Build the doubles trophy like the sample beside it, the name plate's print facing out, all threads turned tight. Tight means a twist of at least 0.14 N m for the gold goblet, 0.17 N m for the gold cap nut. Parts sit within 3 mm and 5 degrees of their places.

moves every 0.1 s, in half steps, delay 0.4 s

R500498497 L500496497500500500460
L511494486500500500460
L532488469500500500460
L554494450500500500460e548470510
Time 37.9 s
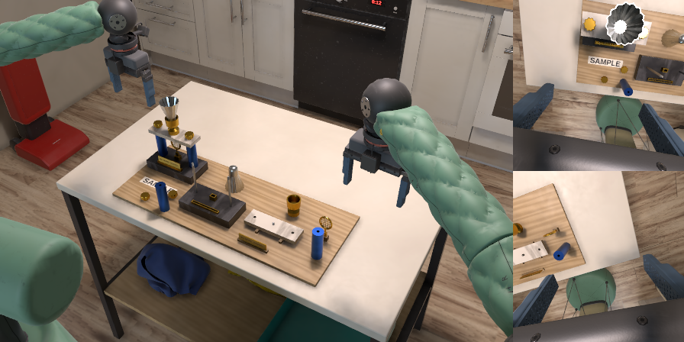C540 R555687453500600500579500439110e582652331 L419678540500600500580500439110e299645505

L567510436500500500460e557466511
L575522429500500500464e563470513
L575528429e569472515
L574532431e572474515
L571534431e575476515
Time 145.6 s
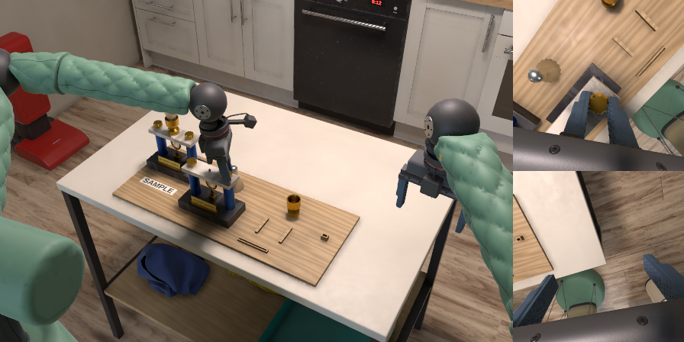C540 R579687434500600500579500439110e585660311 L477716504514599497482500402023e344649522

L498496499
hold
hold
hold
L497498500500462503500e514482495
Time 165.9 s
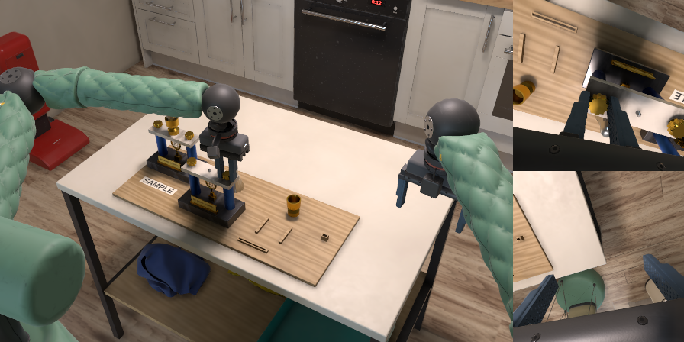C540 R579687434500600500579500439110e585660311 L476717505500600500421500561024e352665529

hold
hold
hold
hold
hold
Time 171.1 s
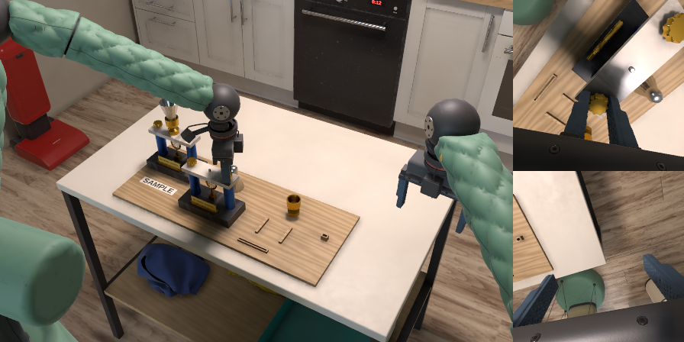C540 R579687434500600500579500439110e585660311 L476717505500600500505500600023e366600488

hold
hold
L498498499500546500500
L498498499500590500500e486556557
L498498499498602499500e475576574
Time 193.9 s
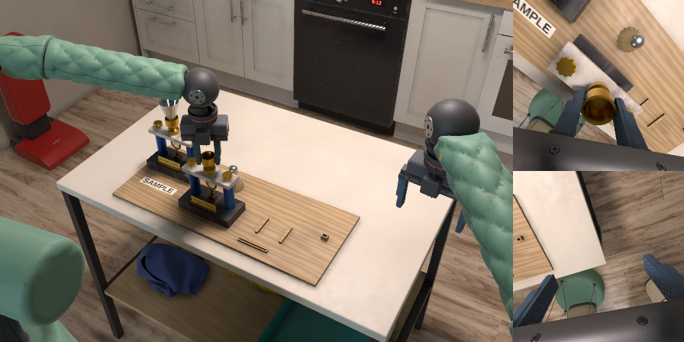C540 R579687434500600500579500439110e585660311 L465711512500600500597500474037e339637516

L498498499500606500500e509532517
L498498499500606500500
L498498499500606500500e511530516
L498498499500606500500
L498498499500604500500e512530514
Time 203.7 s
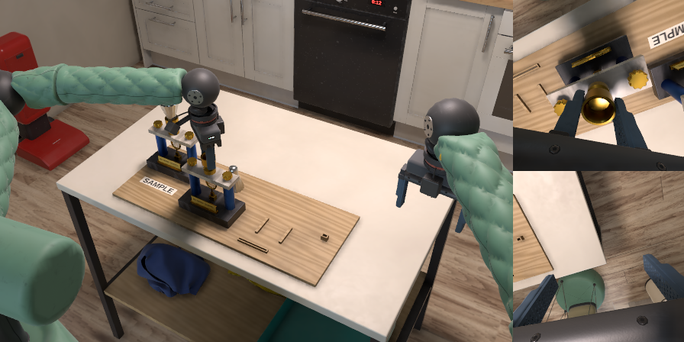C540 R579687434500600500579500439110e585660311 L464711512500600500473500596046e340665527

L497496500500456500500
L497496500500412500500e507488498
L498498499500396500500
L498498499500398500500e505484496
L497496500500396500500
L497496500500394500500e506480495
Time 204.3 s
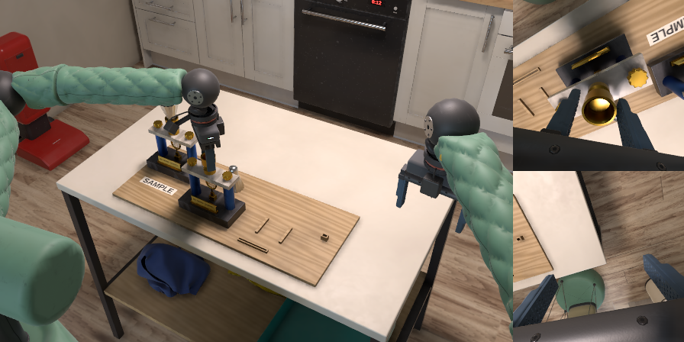C540 R579687434500600500579500439110e585660311 L465711512499600500453500588046e339664527

L498498499501396498500
L496498499501400498500e506482495
L497496500500398500500
L497496500500398500500e509480495
L498498499500396500500
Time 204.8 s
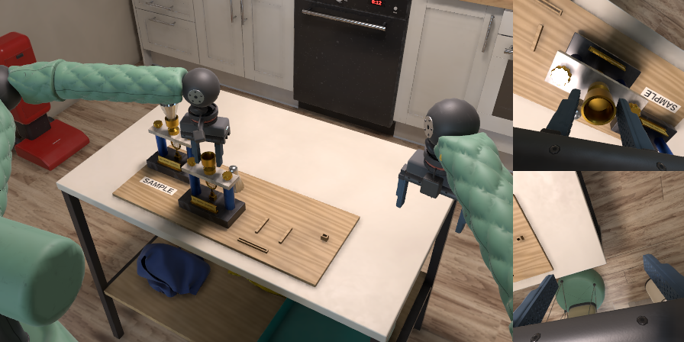C540 R579687434500600500579500439110e585660311 L465711512500600500400500509046e339659525

L497498498500396500500e511478493
L497498500500396500500
L498496499500398500500e511478493
L498496499500396500500
L496496499500398500500e512476491
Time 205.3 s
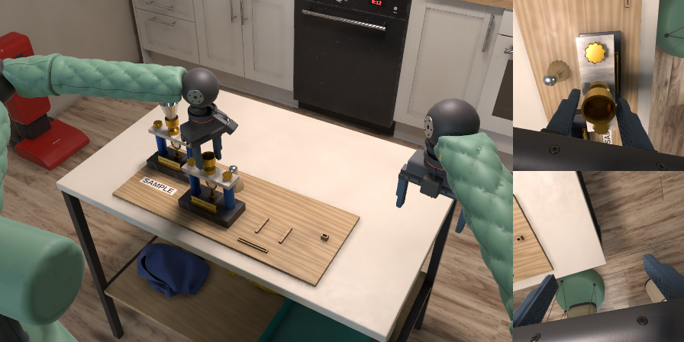C540 R579687434500600500579500439110e585660311 L465711512500600500438500422046e338652522

L497498500500396500500
L497498500500398500500e512476491
L497498500500398500500
L497496498501398498500e514472488
L497498498501398498500
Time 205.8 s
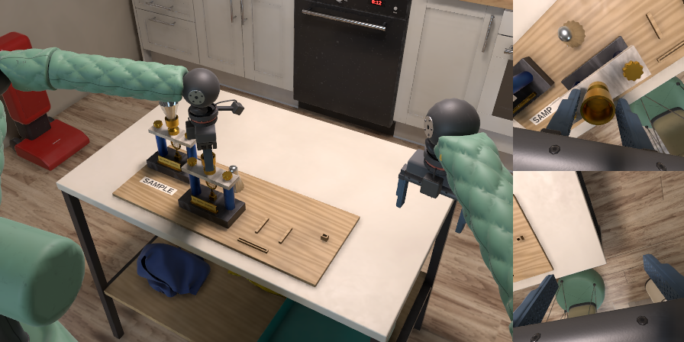C540 R579687434500600500579500439110e585660311 L465711512500600500531500405046e339645519

L497498500500396500500e515470487
L497498500500398500500
L498496499500396500500e518466483
L496498499500398500500
L497496500501398498500e519466482
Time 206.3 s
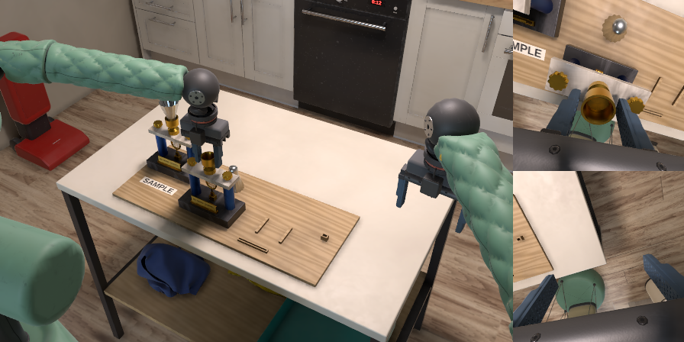C540 R579687434500600500579500439110e585660311 L465711512500600500596500473046e339636515

L497496500501398498500
L498496499500400500500e523464480
L496498499500420500500
L497498500500444500500
L497498500500452500500e520484490
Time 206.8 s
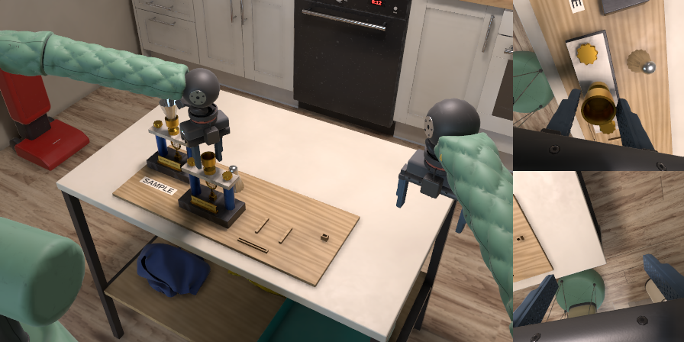C540 R579687434500600500579500439110e585660311 L465711512500600500575500566046e341625509

L498496499500452500500e532454469
L497496498500468500500e534448463
L497496498501488498500
hold
L496500502500500500485
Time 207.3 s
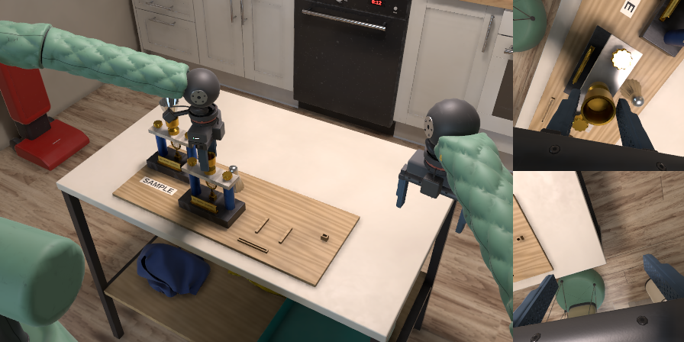C540 R579687435500600500579500439110e585660311 L465711512500600500519500598046e345616502

hold
hold
L498496499
hold
hold
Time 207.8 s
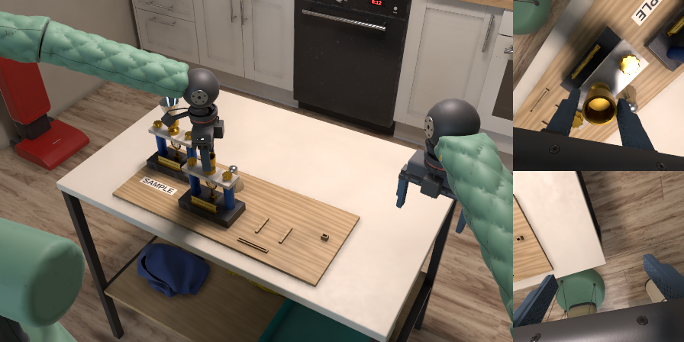C540 R579687435500600500579500439110e585660311 L465711512500600500509500600046e346612499

L498496499500544500500e506524522
L498496499500586500500
L497496498498600499500e494552541
L497496498498602499500
L497496498498604499500e499552537
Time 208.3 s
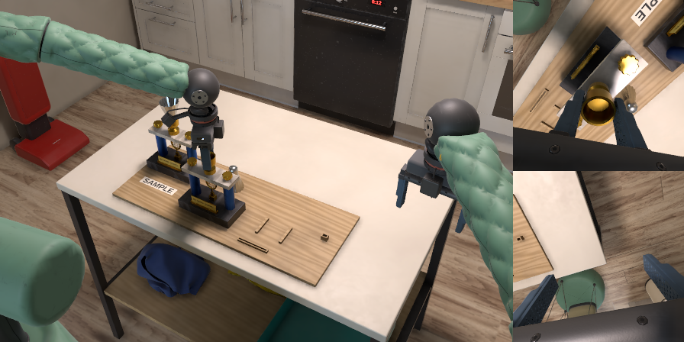C540 R579687434500600500579500439110e585660311 L465711512499600500522500598036e345614501

L497496498498602499500
L497496498500600500500e504546531
L497496498497600500500
L497496498497602500500e506544528
L497496498500600500500
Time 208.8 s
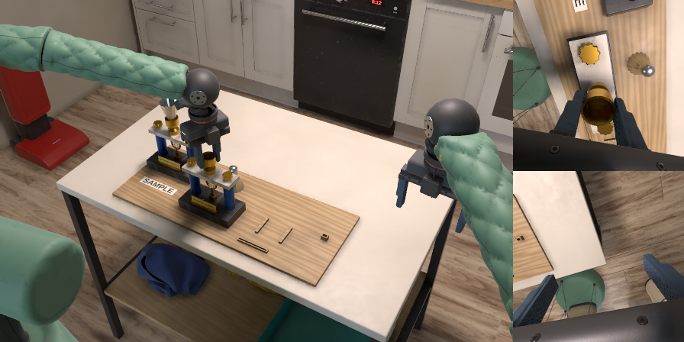C540 R579687434500600500579500439110e585660311 L465711512500600501593500537036e341626509

L497496498500600500500e507538523
L497496498499602502500
L497496498499602502500e510536520
L497496498499602502500
L496496499499602502500e509532517
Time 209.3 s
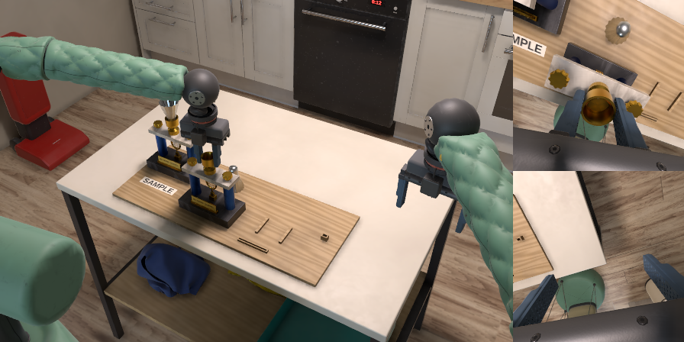C540 R579687434500600500579500439110e585660311 L465711512500600501584500445036e339636515

L496496499500600500500
L496496499500602500500e511530516
L496496499499600502500
L496496499500602500500e512530514
L496496499500600500500
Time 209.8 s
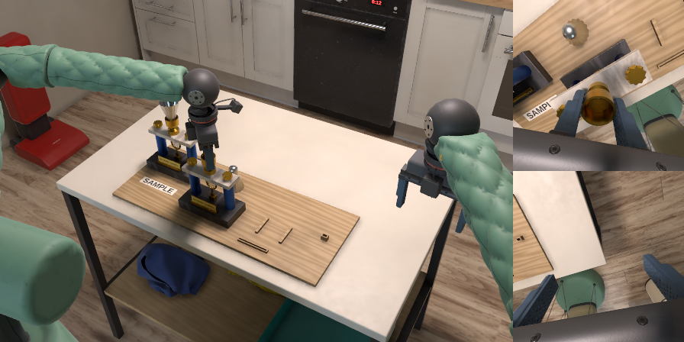C540 R579687434500600500579500439110e584660311 L465711512500600500502500400036e338645520

L496498499500600500500e510528513
L496498499500600500500
L496500499500600500500e513528513
L497500500500600500500
L497502500500596500500e514526511
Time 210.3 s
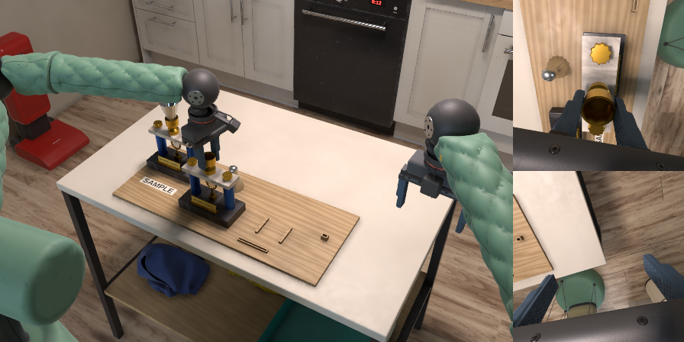C540 R579687434500600500579500439110e584660311 L465711512500600500418500442036e338652523

L497502500500590500500
L497502500500574500500e511520509
L497502500500562500500
L497502500500548500500
L498504499500540500500
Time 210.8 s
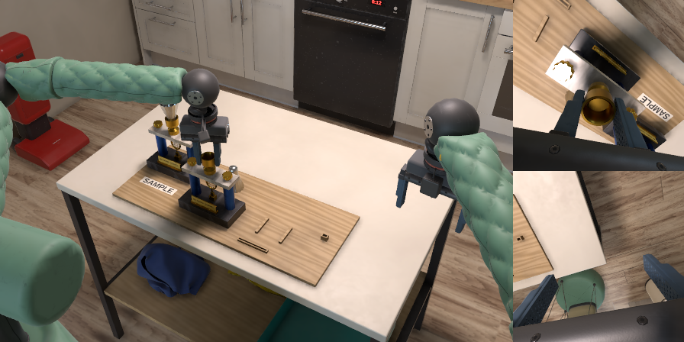C540 R579687434500600500579500439110e585660311 L465711512500600500405500530036e339659525

L498504499500538500500e512510504
L498504499500538500500
L497504498500540500500
L497502498500536500500
L498502499500522500500
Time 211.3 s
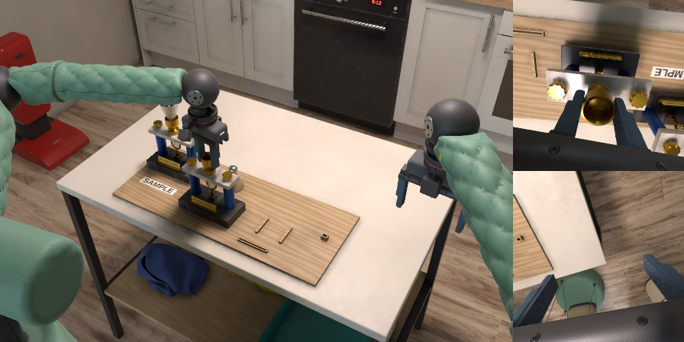C540 R579687434500600500579500439110e585660311 L465712512500600500427500569037e339661526

hold
hold
L498502499500502500511
hold
hold
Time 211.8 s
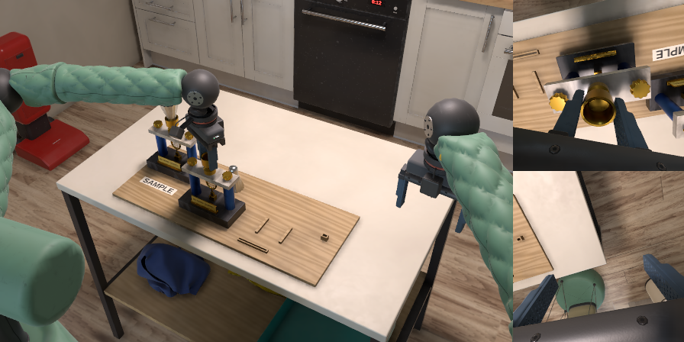C540 R579687434500600500579500439110e585660311 L465712512500600500445500584037e339663526

hold
hold
hold
R477494523500502503460 L496468499e510486497
R456494547499504507460 L492440501500498500500e505476494
R437504565496508515460 L465432506500488500500e480478490
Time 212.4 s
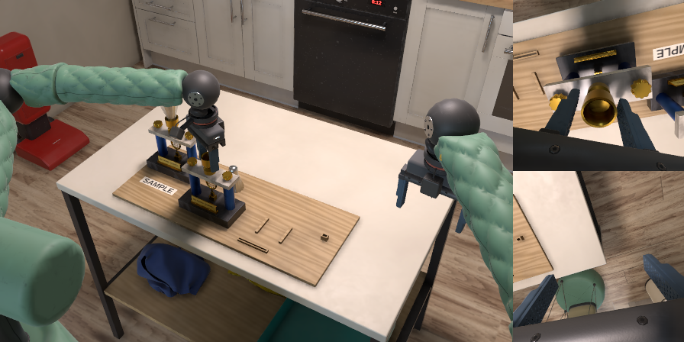C540 R579687434500600500579500439110e584660311 L465712512500600500446500584048e339663526

R425518574492512524471 L435436513500476500500e450488486
R419524579490514530500 L412444515498468499500e428496482
R421526576490514530500 L401460517500466500500
R421528576488516531500e496516600 L395468518500464500500
R421528576487516533500e493518601 L397476516500464500500
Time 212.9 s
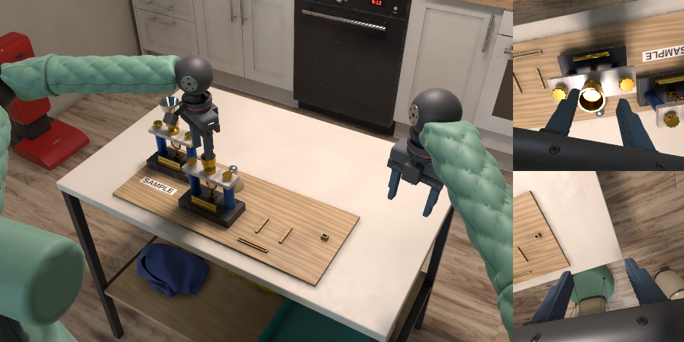C540 R567689448488599497575507435056e584657326 L457699514500600500438500579048e332658523

R424530575485514532500e490524598 L401486517499464502500
R426532572485514532500e488532600 L412496515499468502500
R426532572485514532500e487538599 L436508511499480502500
R428530573484514531500e482540598 L465514503502490501500
R428532573484512531500e478544600 L486510499
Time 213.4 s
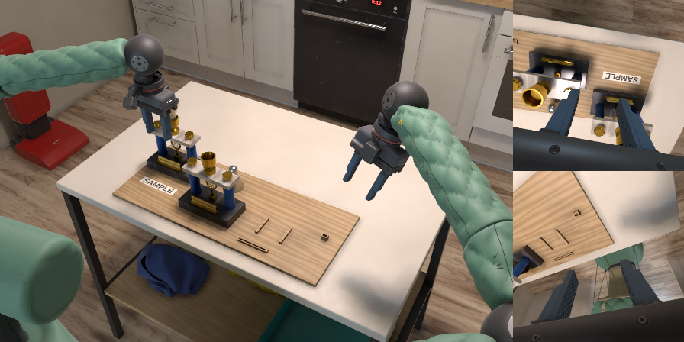C540 R546697469459590488561518423056e583660350 L430692519501600500416501554048e306662516

R428532573481512531500e474550602
R429532569481512531500e472554598
R429532569482510529500e469562595
R429532572481510528500e462564597
R429532572480510530500e458568597
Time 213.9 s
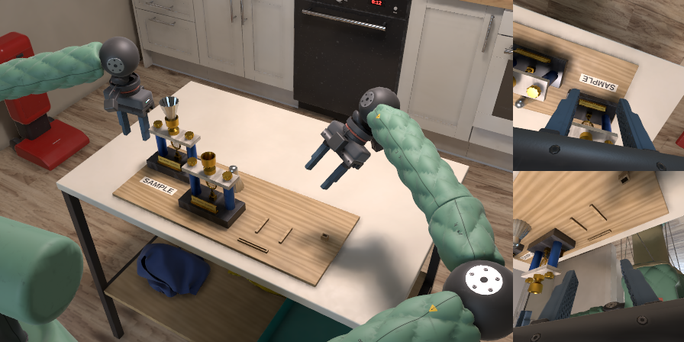C540 R525706491432571481545520413056e578670375 L420695521500600500411500545048e298667513

R430532570480508530500e453572593
R432534571478508528500e445574597
R435534568478508528500e442578591
R433536570478506528500e433582590
R437538565480504525500e428572586
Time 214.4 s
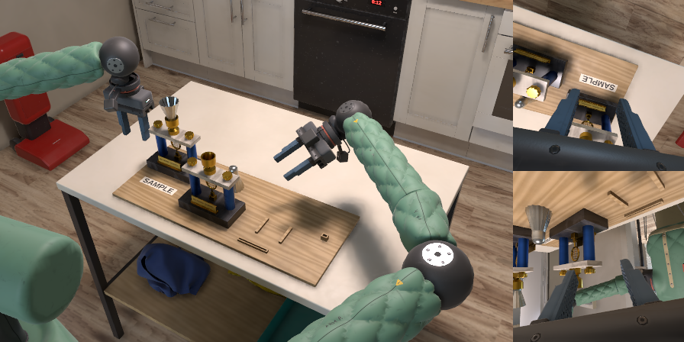C540 R506716512414545476532512406056e569685398 L420694521500600500411500545048e298666513

R445538558485504519500
R460532542491502511500
R477522523498500506500
R489510507
L501496496
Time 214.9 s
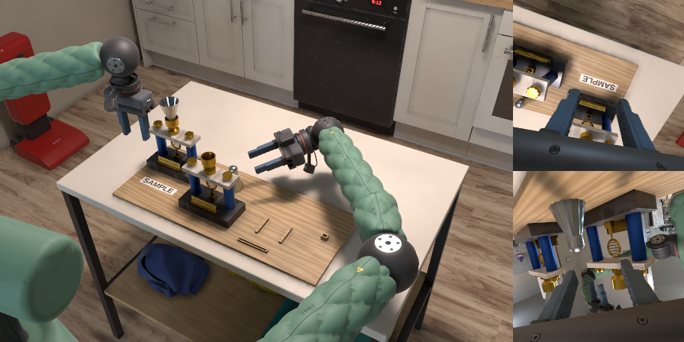C540 R489727531405519474526500404056e553703419 L420695521500600500411500545048e298667513

hold
hold
R501498498
hold
L501496496
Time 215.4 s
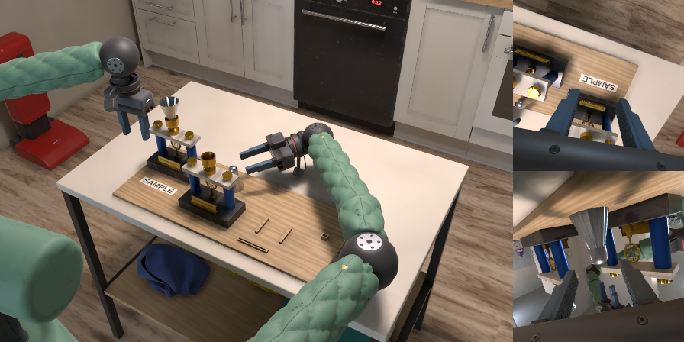C540 R485731534405516474526500404056e549706422 L420694521500600500411500545048e298666513

L504496495
hold
hold
hold
R486506492
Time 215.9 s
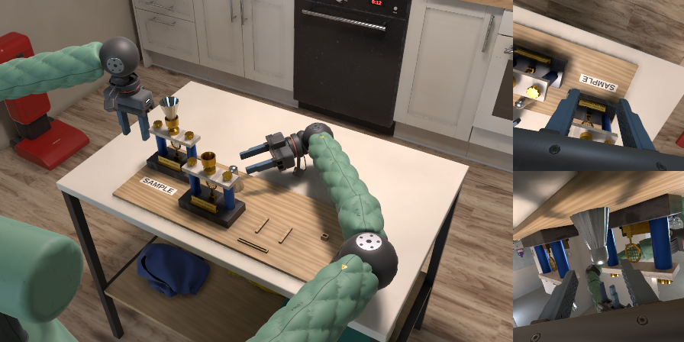C540 R485731535405516474526500404056e549706423 L421694521500600500411500545048e298666513

R471516485
R462520483
R463514486
R469508488e488510509
R477502490e488506509
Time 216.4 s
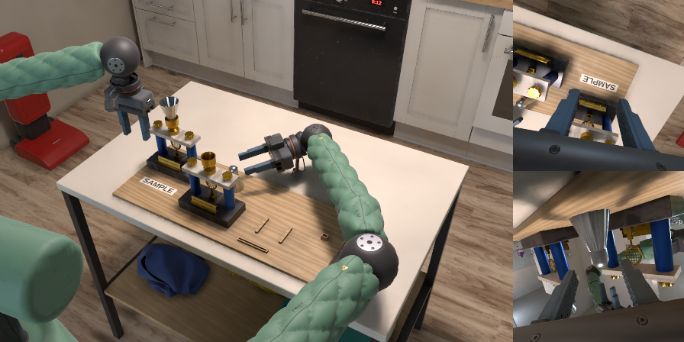C540 R482733533405516474526500404056e550708422 L421694521500600500411500545048e298666513

R489498494e487508510
hold
hold
hold
hold
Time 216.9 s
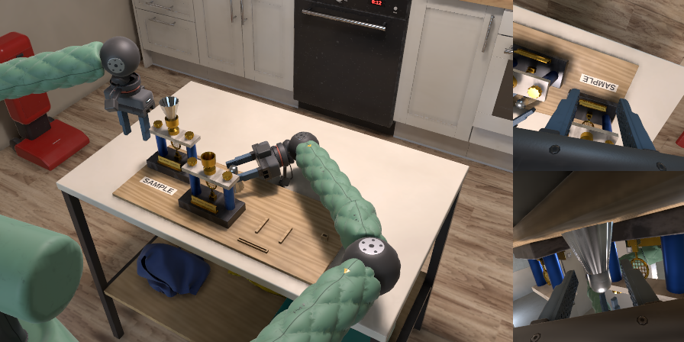C540 R475736531405516474526500403056e550708421 L421694521500600500411500545048e298666514

hold
R501496496
R502496494
hold
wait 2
R500496497500500500467
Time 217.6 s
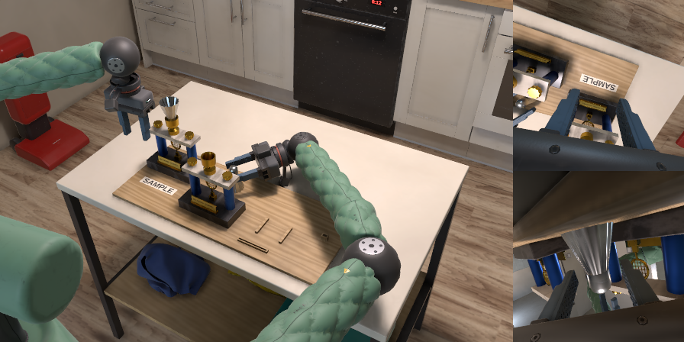C540 R475736531405516474526500404056e551708421 L421694521500600500411500545048e298666514

hold
hold
hold
hold
hold
hold
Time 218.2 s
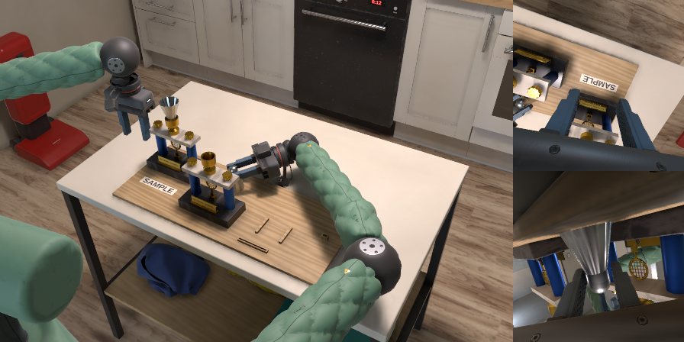C540 R475736531405516474526500404025e551708421 L421694521500600500411500545048e298666514

hold
R500474497
R500448497497502500500
R501426496481506498500e495466506 Le506502505
R503416492461508495500e496452505 Le506502505
R503422492446510491500
R503438492435514490500
R505446491429514490500
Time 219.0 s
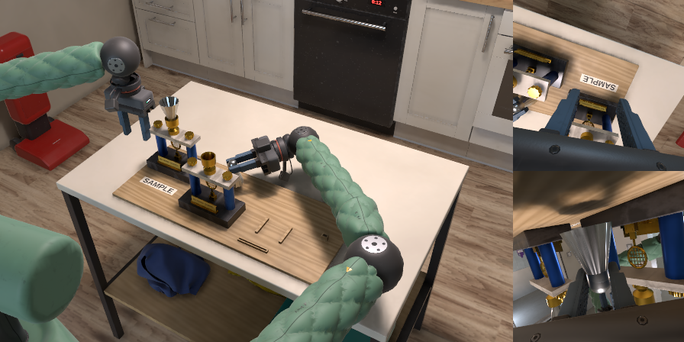C540 R475727531404515475524494403025e552703420 L421694521500600500411500545048e298666514

R506446489431512492500e497454498
R505446486431510492500
R507446485431510492500
R506448482429510493500
R509446479429508493500e499452489
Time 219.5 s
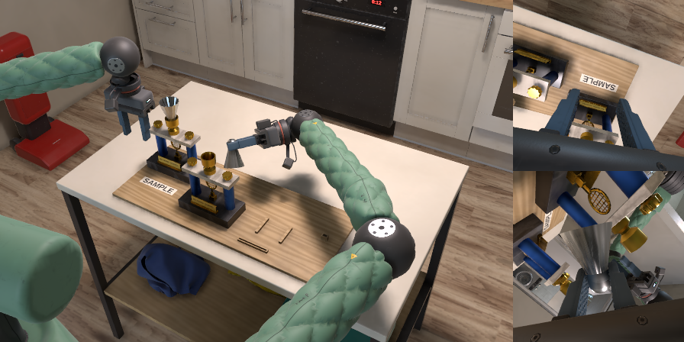C540 R476709529403509479511437423025e554687417 L421695521500600500411500545048e298666514

R508450476431506495500e497454490
R508450476430506496500e497458490
R508454473430504496500e498460486
R507454468428504495500e501458483
R503458464427504496500e500456480
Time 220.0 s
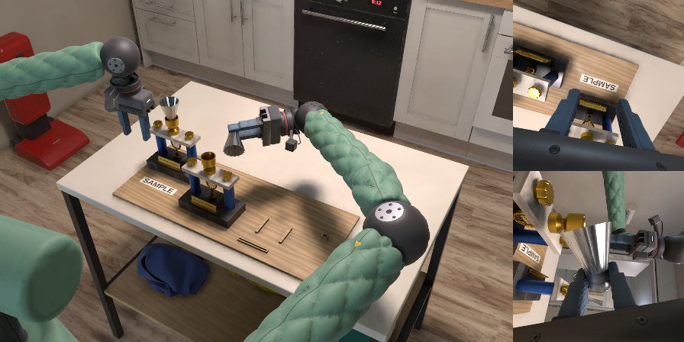C540 R478695525401502483501402481025e557672410 L421694521500600500411500545048e298666514

R497464462428502498500e498460483
R483474464428500498500e494464488
R470484467427500499500e489466494
R461500475427498499500e484474505
R458512485427498499500e478484518
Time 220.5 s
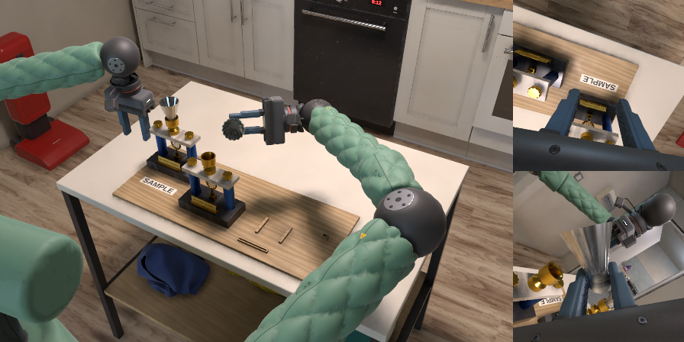C540 R479684516401495488499412547025e558657401 L421694521500600500411500545048e298666514

R458518493429496500500e475490526
R460526497430496502500
R463534499438496502500e491530531
R467540497450496502500e499542527
R480538497472498501500
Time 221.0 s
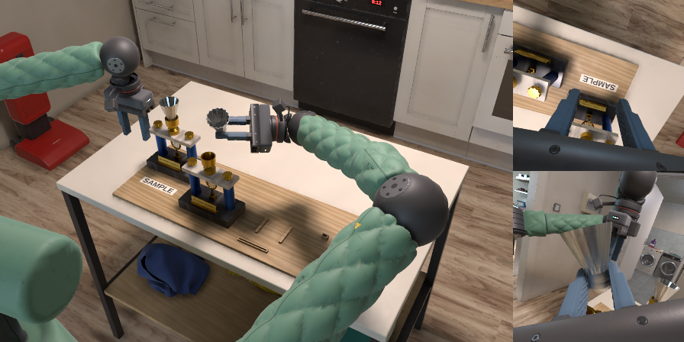C540 R469686512401488492497463593025e555647400 L421694521500600500411500545048e298666514

R490528497
R495516496
R498504496500500500500
R500498497
hold
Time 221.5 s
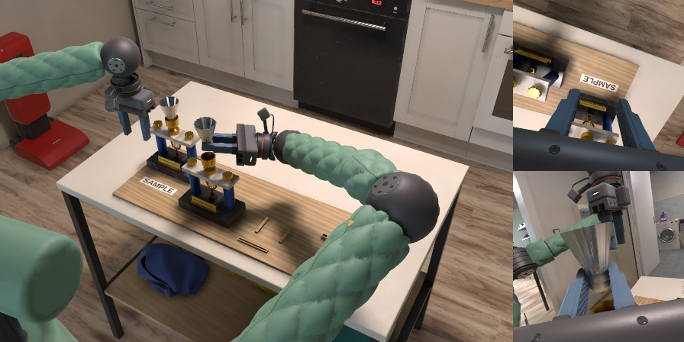C540 R462696512401485495495500600025e554652404 L421694521500600500411500545048e298666514

hold
R501504498
R500510497
R500514497
R501512496
R501510496
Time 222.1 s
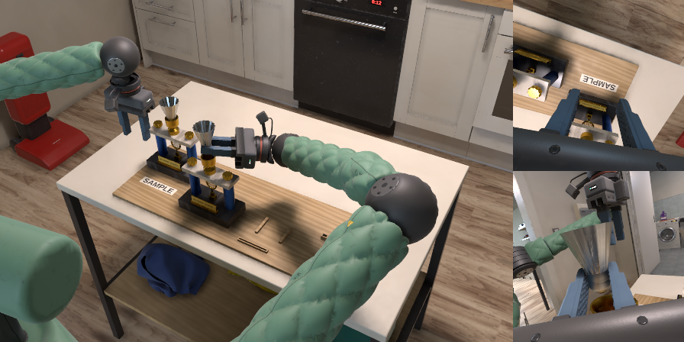C540 R461697512401485495495500600025e554653405 L421694521500600500411500545048e298666514

R500506497
R500502497
R500500497500500500504
hold
hold
